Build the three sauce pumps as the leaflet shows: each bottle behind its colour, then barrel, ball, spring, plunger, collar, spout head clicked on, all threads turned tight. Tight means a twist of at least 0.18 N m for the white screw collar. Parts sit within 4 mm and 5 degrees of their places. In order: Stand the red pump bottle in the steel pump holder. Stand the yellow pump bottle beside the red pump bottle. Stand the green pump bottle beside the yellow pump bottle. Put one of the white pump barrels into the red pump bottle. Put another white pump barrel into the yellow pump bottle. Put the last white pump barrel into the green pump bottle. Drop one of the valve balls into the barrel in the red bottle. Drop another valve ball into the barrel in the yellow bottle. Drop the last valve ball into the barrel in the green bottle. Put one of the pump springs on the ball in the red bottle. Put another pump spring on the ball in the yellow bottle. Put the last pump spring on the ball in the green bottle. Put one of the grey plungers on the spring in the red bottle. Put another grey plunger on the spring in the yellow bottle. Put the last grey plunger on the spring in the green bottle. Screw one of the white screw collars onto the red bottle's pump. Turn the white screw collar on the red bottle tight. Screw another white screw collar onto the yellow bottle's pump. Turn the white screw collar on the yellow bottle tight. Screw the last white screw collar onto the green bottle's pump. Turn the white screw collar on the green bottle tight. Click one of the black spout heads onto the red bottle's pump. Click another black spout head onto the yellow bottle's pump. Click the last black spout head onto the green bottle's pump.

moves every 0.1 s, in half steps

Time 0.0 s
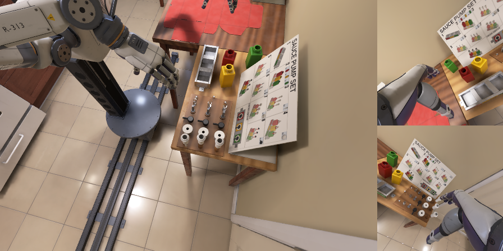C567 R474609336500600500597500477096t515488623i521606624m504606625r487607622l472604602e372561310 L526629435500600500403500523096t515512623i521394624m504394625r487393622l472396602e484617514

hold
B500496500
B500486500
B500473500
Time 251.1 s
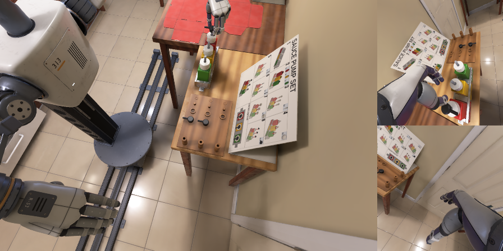C567 R443609253500600500597500477096t515488623i521606624m504606625r487607622l472604602e343586240 L521641418496600500456498590035t515478624i524427626m506428625r490461564l479460558e447598486

L491504385r500500502e537476455
L490506386498502499500e540478450
L488516385498504499500r500499501e541480443
L489524388r500499501l500501501e541484441
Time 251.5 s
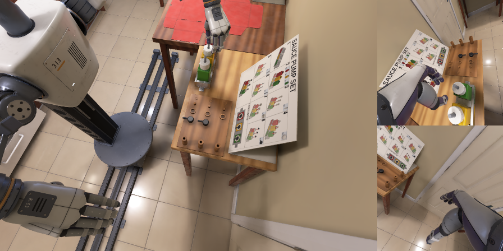C567 R443609253500600500597500477096t515488623i521606624m504606625r487607622l472604602e343586240 L519642395497600500458499591035t515478624i524428626m506428625r490460565l479460559e455593476

L490538391501502498500e541490436
L492548395499502497500e542498435
L491558399e540500431
L492562402498502499500e538506430
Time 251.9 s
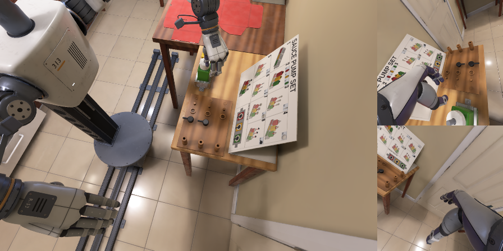C567 R443609253500600500597500477096t515488623i521606624m504606625r487607622l472604602e343586240 L516652373498600500460499591035t515478624i524428626m506428625r490460566l478461560e463592462

L493564405e536510426
L493564405499502497500e534512422
L490566405499504497500e533518416
L491564406e528518413
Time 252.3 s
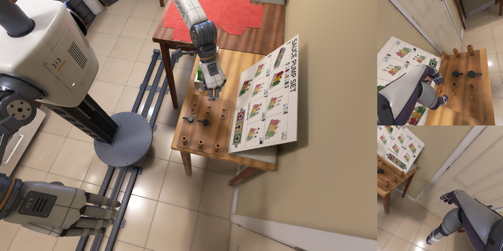C567 R443609253500600500597500477096t515488623i521606624m504606625r487607622l472604602e343586240 L515665353499600500461499592035t515478624i524428626m506428625r490460566l478461560e470594446

L492564409
L494566410499502497500
L492562431
L496552462
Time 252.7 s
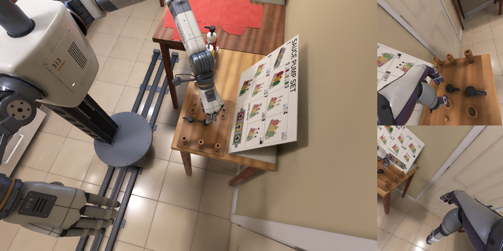C567 R443609253500600500597500477096t515488623i521606624m504606625r487607622l472604602e343586240 L513678336500600500463500593035t515478624i524428626m506428625r490460566l478461560e475600429

L499532487
L501514498
hold
L500500500
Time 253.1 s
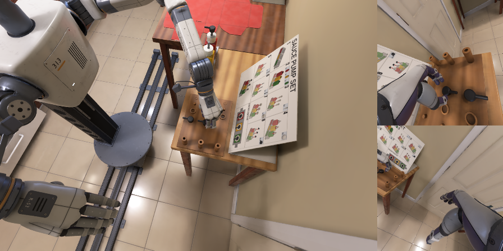C567 R443609253500600500597500477096t515488623i521606624m504606625r487607622l472604602e343586240 L513682334500600500462500593035t515478624i524428626m506428625r490460566l478461560e475603427

hold
hold
hold
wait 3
L500498500
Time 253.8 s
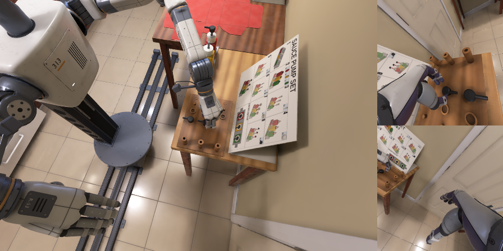C567 R443609253500600500597500477096t515488623i521606624m504606625r487607622l472604602e343586240 L513682334500600500463500593035t515478624i524428626m506428625r490460566l478461560e475603427

hold
hold
hold
L500510500500502500500
L500520500
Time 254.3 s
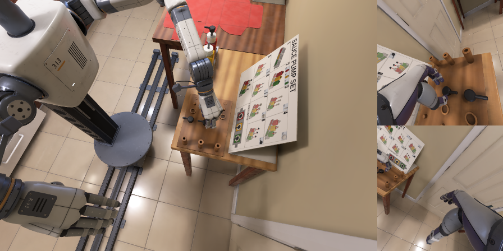C567 R443609253500600500597500477096t515488623i521606624m504606625r487607622l472604602e343586240 L513683334500600500463500593035t515478624i524428626m506428625r490460566l478461560e475603427

L499526502
L500522500e502506489
L500516500
hold
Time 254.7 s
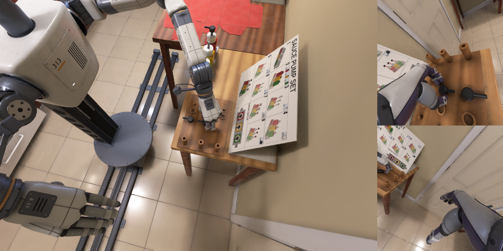C567 R443609253500600500597500477096t515488623i521606624m504606625r487607622l472604602e343586240 L513687334500600500463500593035t515478624i524428626m506428625r490460566l478461560e476605426

hold
hold
Lt500496500i500506500m500505500
L500502500
Lt500496500i500506500m500505500
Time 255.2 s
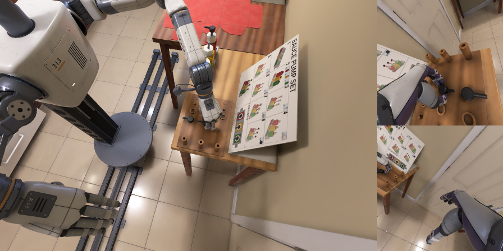C567 R443609253500600500597500477096t515488623i521606624m504606625r487607622l472604602e343586240 L513687334500600500463500593027t515475624i524433626m506432625r490460566l478461560e476605426

Lt500496500i500506500m500505500
Li500506500m500505500
Lt500501500i500502499m500505500
Lt501495499i499504499m500502499
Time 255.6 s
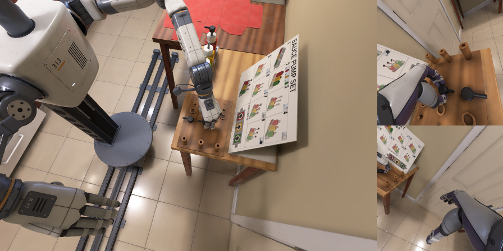C567 R443609253500600500597500477096t515488623i521606624m504606625r487607622l472604602e343586240 L513687334500600500463500593024t514475624i524437626m506437626r490460566l478461560e476605426

L500498500t502482495i498509497m499506497r500500498l501499498
L500484500t503471491i498513496m499510495r500500497
L501464506t502477493i498511496m499509496l501499497
L501446527i498513496m500510496r500500497
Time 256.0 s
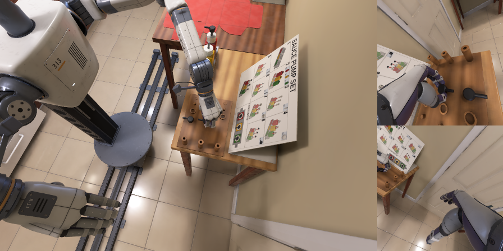C567 R443609253500600500597500477096t515488623i521606624m504606625r487607622l472604602e343586240 L513683335500600500463500593020t515472624i524437625m506437625r490460563l479460557e475604427

L502432552t502478493r500500497l500500498
L504426574l500500498e483460575
L506428587t503475491i498514495m500511495r500500497l500500498e477462583
L504430593t503472490i498515495m500512495l500499498
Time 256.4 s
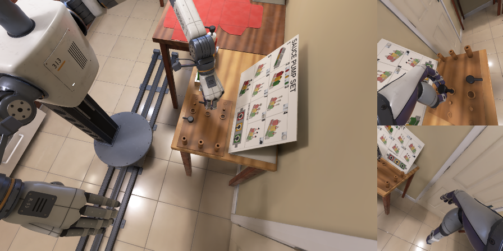C567 R443609253500600500597500477096t515488623i521606624m504606625r487607622l472604602e343587240 L514668350501600500463501593020t514472624i524437626m506437625r491460560l479460555e472596441

L504428593t504470488i497516494m499514494r500500497l500499498
L505428591i497516494l500499498
L505428591r499499498l500499498e463482576
L504430593t504471489l500499498
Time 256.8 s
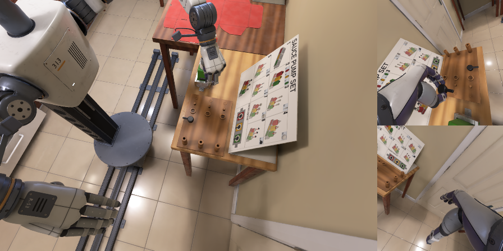C567 R443609253500600500597500477096t515488623i521606624m504606625r487607622l472604602e343587240 L515654369501600499463501593019t514471624i524437626m505437625r490459558l478459552e465592459

L505432596
L505442599r500499499
L506452604e459504564
L507470611e457510563
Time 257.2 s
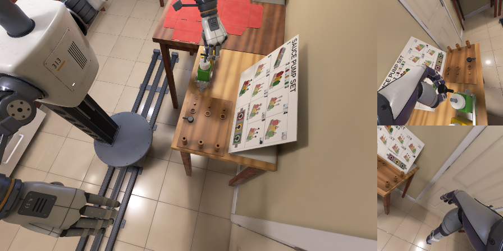C567 R443609253500600500597500477096t515488623i521606624m504606625r487607622l472604602e343587240 L516642390501600500463501593019t514471624i524437626m505437625r490458557l478458551e457593473

L507484614r500499499e456518560
L505498606e461524553
L504506593502500501500
L503520562
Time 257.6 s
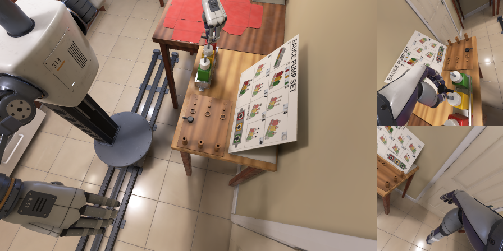C567 R443609253500600500597500477096t515488623i521606624m504606625r487607622l472604602e343586240 L517642411500600500463500593019t514471624i524438626m505437625r490458556l478458551e448597485

L502528530
L502522508
hold
hold
hold
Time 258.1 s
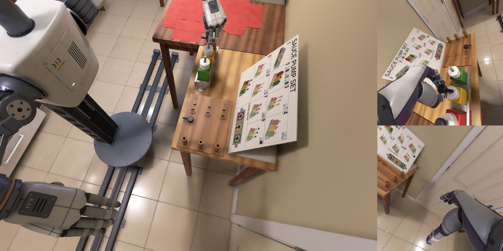C567 R443609253500600500597500477096t515488623i521606624m504606625r487607622l472604602e343586240 L517646413500600500463500593019t514471624i524437626m505437625r490458556l478458551e447599487

hold
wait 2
L499506502499496502500
L499510502500494504500
L499514502501494503500
